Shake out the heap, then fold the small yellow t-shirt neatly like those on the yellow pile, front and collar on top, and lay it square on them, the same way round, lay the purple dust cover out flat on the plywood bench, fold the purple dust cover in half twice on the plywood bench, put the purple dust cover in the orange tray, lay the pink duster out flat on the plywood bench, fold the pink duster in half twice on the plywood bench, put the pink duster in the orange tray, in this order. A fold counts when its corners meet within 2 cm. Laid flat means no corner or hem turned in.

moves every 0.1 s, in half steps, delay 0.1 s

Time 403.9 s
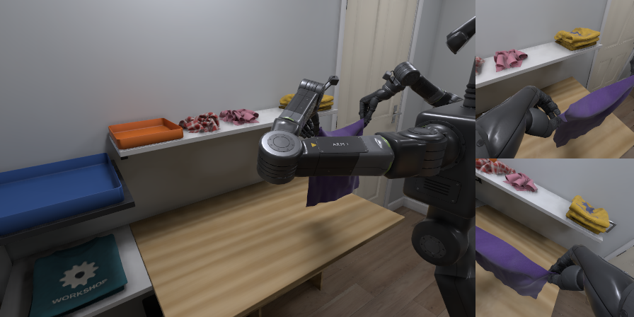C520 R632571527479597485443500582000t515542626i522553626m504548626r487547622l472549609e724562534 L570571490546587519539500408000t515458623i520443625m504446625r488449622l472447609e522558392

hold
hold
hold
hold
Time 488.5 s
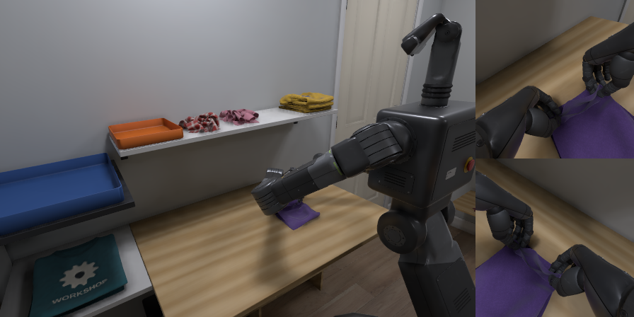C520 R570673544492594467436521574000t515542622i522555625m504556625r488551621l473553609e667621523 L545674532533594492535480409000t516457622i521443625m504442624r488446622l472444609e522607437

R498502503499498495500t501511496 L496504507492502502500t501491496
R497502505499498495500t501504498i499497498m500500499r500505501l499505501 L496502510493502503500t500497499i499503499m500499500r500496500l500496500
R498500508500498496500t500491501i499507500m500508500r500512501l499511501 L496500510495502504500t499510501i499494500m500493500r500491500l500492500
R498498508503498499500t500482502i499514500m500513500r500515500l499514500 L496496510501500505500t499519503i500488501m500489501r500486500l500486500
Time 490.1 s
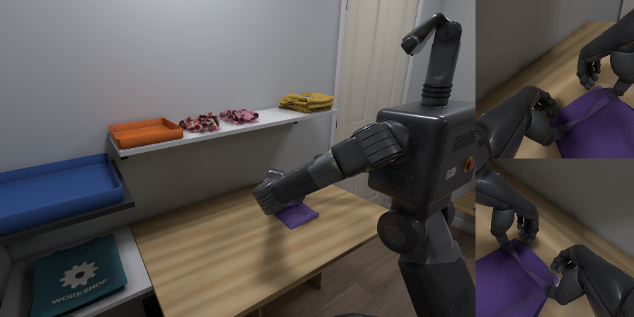C520 R569673548490597478432509572033t515523624i521570625m504570625r487571622l473573610e668620524 L542674535523597498532490406032t515477624i521430626m504430625r488429622l472427609e523607438

hold
hold
R502490497506498501500 L505490496505502503500
R504482493511498505500 L507482493509504508500e491494485
R507480488513496506500 L507482488513504510500
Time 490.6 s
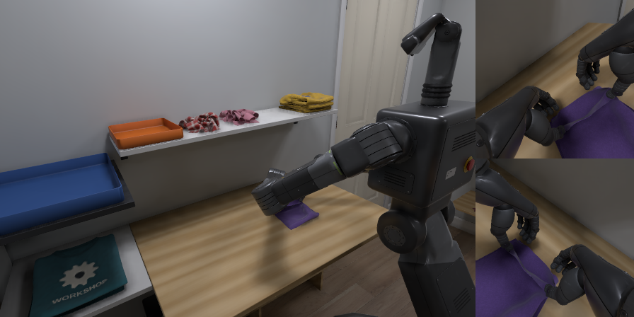C520 R569672548489597480431507572033t515523624i521570625m504570625r487571622l473573610e669620524 L543673535521598500531493405032t515477624i521430626m504430625r488429622l472427609e523607437

R511486486513496506500 L508486486513504510500
R512490484513496506500 L512492484512504507500
R512494480514496508500 L514494481512506507500
R515494476514496508500 L515494476513506506500
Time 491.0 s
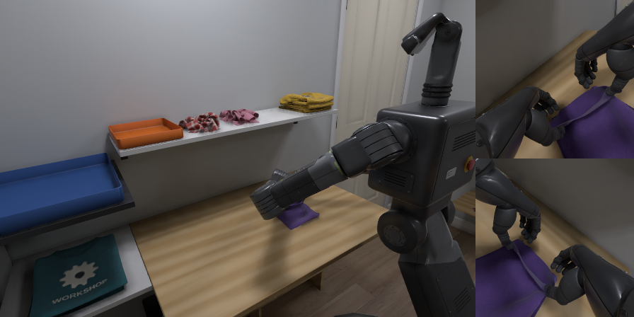C520 R570670545485598489429497570033t515523624i521570625m504570625r487571622l473573610e673622523 L544670533515598508529503404032t515477624i521430626m504430625r488429622l472427609e521607432

R517496473512496507500 L517496473513504506500
R511496481507496504500 L511496481
hold
L502498501
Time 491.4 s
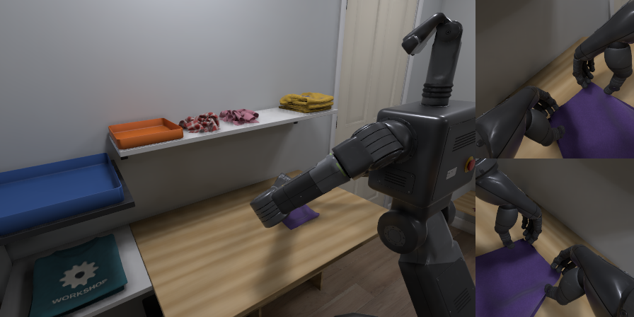C520 R573669541481598496427489568033t515523624i521570625m504570625r487571622l473573610e678624520 L546670529512598515526511404032t515477624i521430626m504430625r488429622l472427609e521610425

R502500501
hold
R506492490 L504492490499502502500
R514482478503498499500 L510482476499504502500
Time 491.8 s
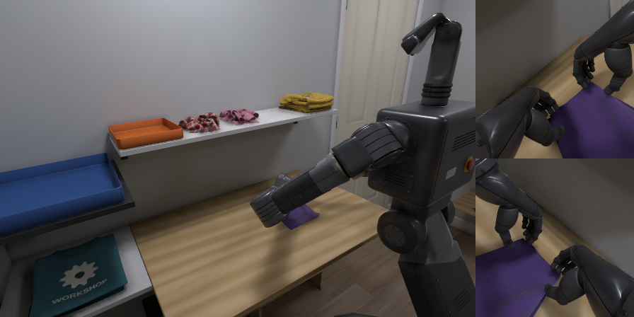C520 R573669541482598495427490568033t515523624i521570625m504570625r487571622l473573610e678624520 L546670529513598514526511404032t515477624i521430626m504430625r488429622l472427609e521610425

R521474461503496499500 L519474458501506503500
R528472447501492498500 L526472441501508503500
R531476437501492498500t500494500i500506500m500507500r500507500l500507500e528504496 L530476432498508503500t500505500i500495500m500495500r500495500l500495500e483484452
R533486434502492497500e529506492 L532486428498506503500t500506500i500493500m500493500r500493500l500494500e485484451
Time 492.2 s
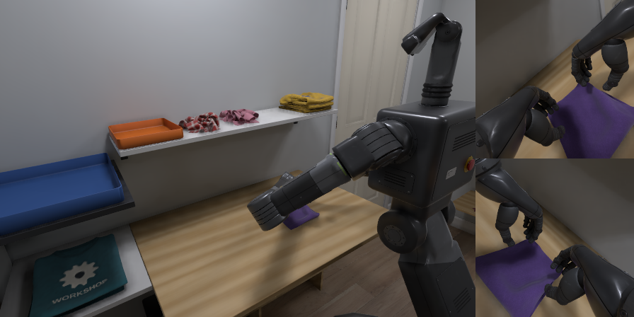C520 R577665533483598496425489565033t515523624i521570625m504570625r487571622l473573610e682625519 L550665520511598514521511403032t515477624i521430626m504430625r488429622l472427609e519608419

R533496434504494498500e525510485 L533496426498506503500
R533500434504494498500i500502500 L532502424498506503500
R529502441502494497500 L529502433498506503500
R521502454 L522502448499504502500
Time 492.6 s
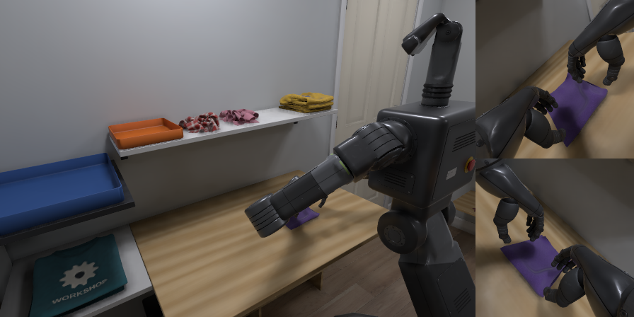C520 R583664519484599498422489561045t515517624i521576625m504577625r487577622l473579610e688627516 L556665504509599512517511402045t515483624i521423626m504423625r488423622l472421609e517606409

R513502475501498498500 L514502469
R506502490 L507502488500502500500
R501500498 L503500499
hold
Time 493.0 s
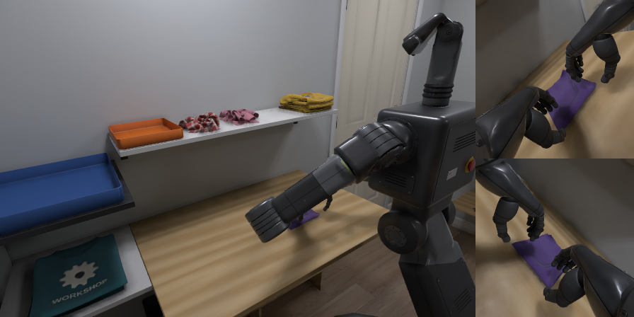C520 R586664514485599498421489560045t515517624i521577625m504577625r487578622l473579610e690628514 L559665499508599512515511402045t515483624i521423626m504423625r488423622l472421609e517605403

hold
L497496512496496500500
L492496525490490501500
L487496544484484500500
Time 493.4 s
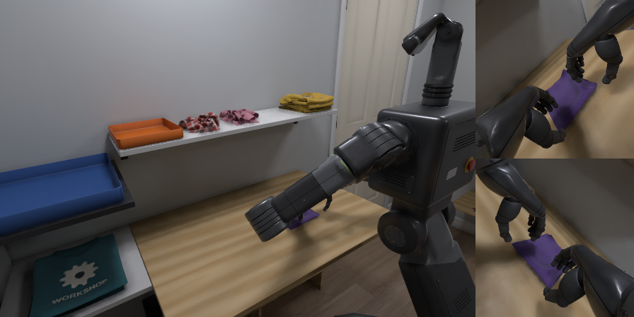C520 R586665514485599498421490560045t515517624i521577625m504577625r487578622l473579610e690629514 L558665500509599510517509402045t515483624i521423626m504423625r488423622l472421609e517605404

L486496554481480500500
L487496560479478499500
L489500561479478499500
L491510565480480497500
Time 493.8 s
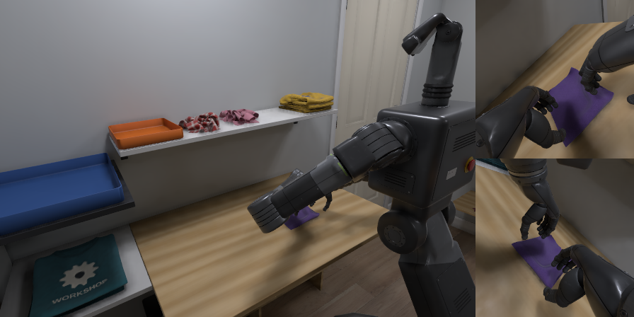C520 R585665514486599498421490560045t515517624i521577625m504577625r487578622l473579610e690629514 L555665511509600498531495405045t515483624i521423626m504423625r488423622l472421609e519608417

L492520563482484496500e524506580
L488532554486488496500
L483538543491492499500
L485536528496496500500
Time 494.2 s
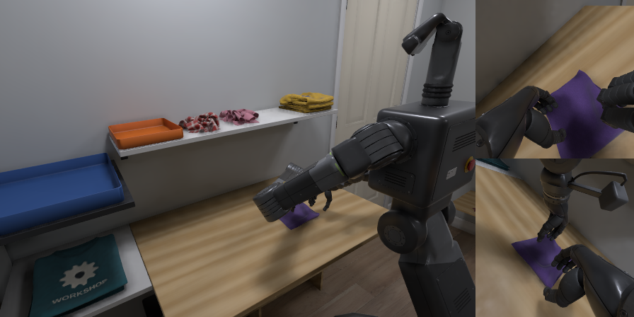C520 R586665514485599498421490560045t515517624i521577625m504577625r487578622l473579610e690628514 L553670522512598487540483410045t515483624i521423626m504423625r488423622l472421609e523610433

L488526516
L487514511
L485506509
L481498512
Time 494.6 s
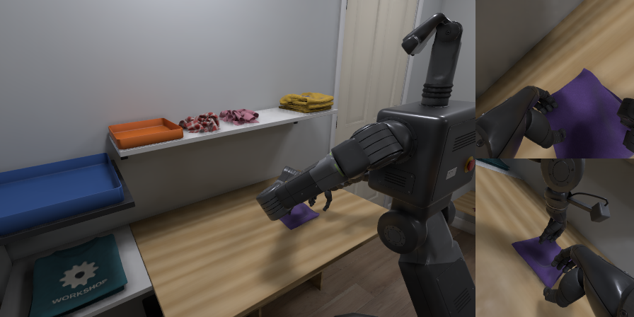C520 R586665514485599498421490560045t515517624i521577625m504577625r487578622l473579610e690629514 L550675526512598486541482411045t515483624i521423626m504423625r488423622l472421609e526612437

L481498512
L479498511
L482500510
L482498510
